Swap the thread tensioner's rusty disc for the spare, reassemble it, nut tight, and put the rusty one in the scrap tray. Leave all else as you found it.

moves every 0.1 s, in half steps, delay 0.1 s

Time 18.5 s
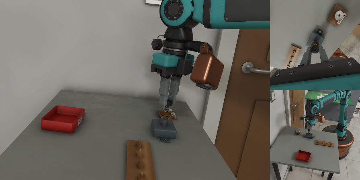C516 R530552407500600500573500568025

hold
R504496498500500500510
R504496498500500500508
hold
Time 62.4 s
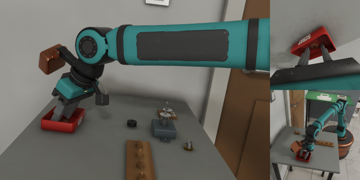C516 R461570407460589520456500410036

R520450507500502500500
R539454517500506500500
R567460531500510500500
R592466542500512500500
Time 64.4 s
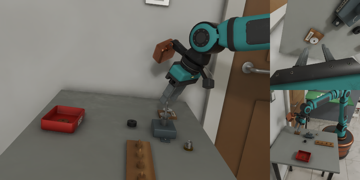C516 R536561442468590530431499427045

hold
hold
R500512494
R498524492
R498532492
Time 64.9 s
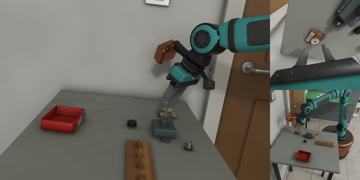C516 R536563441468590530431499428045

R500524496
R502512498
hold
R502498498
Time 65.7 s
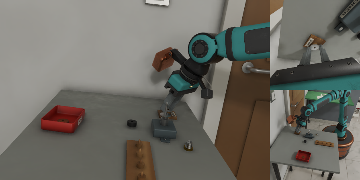C516 R536568441468590531431500428028

hold
hold
R502478496500498500500
R500458490500496500500
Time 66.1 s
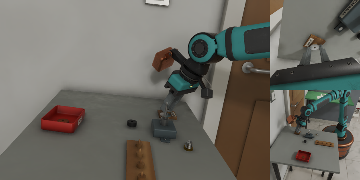C516 R536568441468590530431500428028

R497432470500494500500
R492420448500492500500
R487420421500492500500
R482428405500490500500
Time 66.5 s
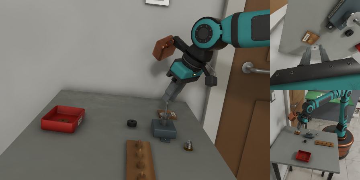C516 R534554433467590529434500425028

R480440397500490500500
R480454397500490500500
R483474407500490502500
R487494423500490502500
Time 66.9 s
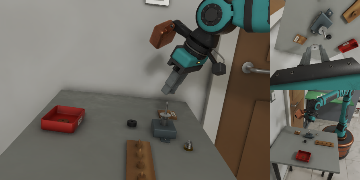C516 R530546416466590527438501421028

R494510450500492500500
R497518474498494500500
R500514490
hold
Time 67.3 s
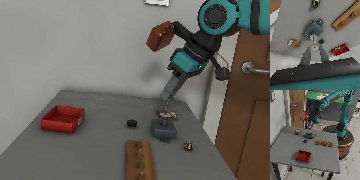C516 R529548408464590525442500418028

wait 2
R502498498
R502500500
R502504500
R502504500
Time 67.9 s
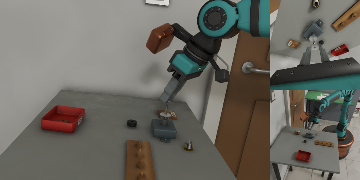C516 R529549408464590525442500418028

R502506498
R502508498
R504514498
R504518498
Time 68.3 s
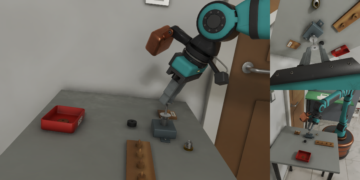C516 R529551408464590525442500418028

R502520498
R502518498
R502522498
R502528498
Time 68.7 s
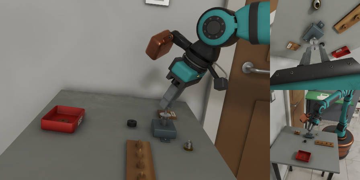C516 R529553408463590525442500418028

R502520498
R504508498502500500512
R502504498
hold
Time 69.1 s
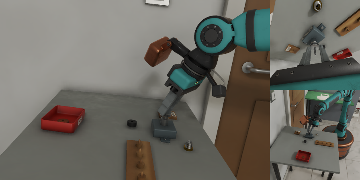C516 R529558408464590525442500418031

hold
hold
hold
R504480500
R504464498
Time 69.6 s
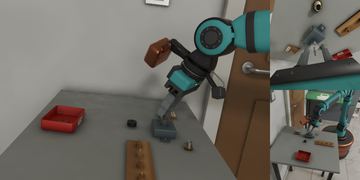C516 R529558408464590526442500418040

R506454494500498500500
R511462486
R523482467500496500500
R538502447
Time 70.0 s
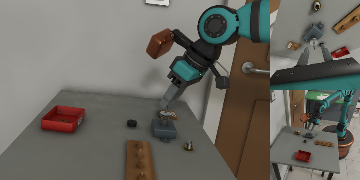C516 R530552407464590525443500418040

R551524430500496500500
R555538424
R551546432498496500500
R540544445498496500500
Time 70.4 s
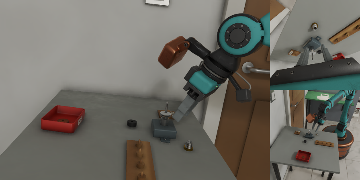C516 R538557394464590524445500417040

R525536467
R515528481
R506516492500498500500
hold
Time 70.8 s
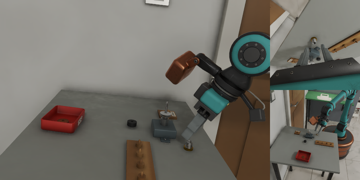C516 R542564388463590523446500416040

R502498498
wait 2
R502508498
R502522500
R502530500
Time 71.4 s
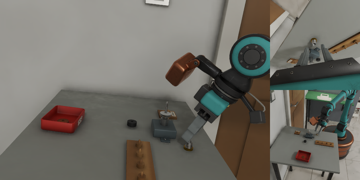C516 R542565388463590523447500415040

R502528500
R502520498
R502514498
R502508498
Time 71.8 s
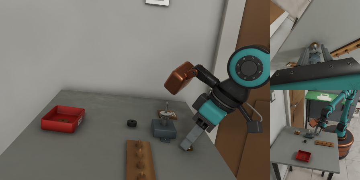C516 R542571388463590523447500415040

hold
hold
R502496500500500500460
hold
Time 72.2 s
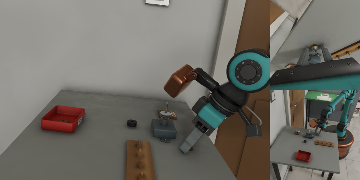C516 R542572388463590523447500415037

hold
R502498498
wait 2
R502482500
R500464502500502500500
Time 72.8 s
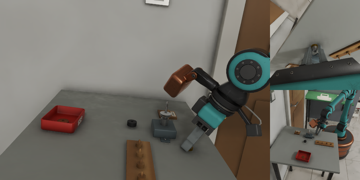C516 R542571388463590523447500415020

R492438512
R483422525500502500500
R472416543500502500500
R464418555500504500500
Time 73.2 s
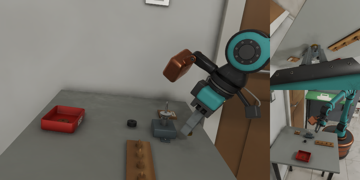C516 R540561391464590523446500416020

R460430561
R458440558502504500500
R464458553
R470472543502504502500
